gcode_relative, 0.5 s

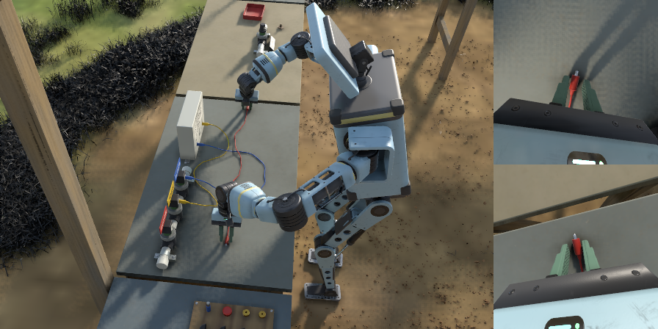R 502 -418 15, 1 -30 -95, -100 0 -2, 25. L 499 383 20, 0 32 -95, 100 0 0, 26. Base. Camera 331 1419 1540, 6 -69 -73, -99 -10 1

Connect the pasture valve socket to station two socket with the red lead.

T1 G91 G1 X0.7 Y0.9 Z5.0 A-5.5 B0.0 C0.0 S34.0
T2 G91 G1 X0.8 Y-1.1 Z2.7 A5.5 B0.1 C0.1 S33.6
